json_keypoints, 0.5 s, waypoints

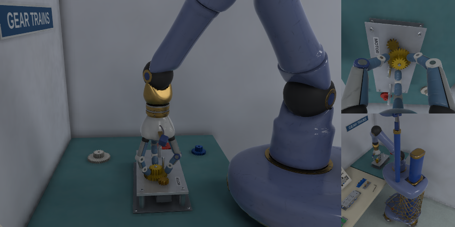R 418 28 84, 1 -1 -100, 99 -14 1, 45, tips 0 -30 147, 26 15 147, -27 16 147. Base. Camera 256 740 478, 17 -93 -32, -98 -18 2
{"arm": {"points": [417.5, 28.7, 203.9, 385.9, 32.7, 83.7, 450.2, 23.5, 84.1], "thumb": [0.0, -29.8, 146.8], "index": [26.3, 15.5, 146.5], "middle": [-26.9, 15.6, 146.5]}, "base": [0.0, 0.0, 0.000]}

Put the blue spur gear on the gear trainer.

{"arm": {"points": [397.4, -34.4, 245.0, 365.4, -29.6, 124.9, 429.6, -41.4, 125.1], "thumb": [0.0, -29.9, 147.0], "index": [26.2, 15.3, 146.6], "middle": [-26.6, 15.2, 146.4]}, "base": [0.2, 0.0, 0.000]}
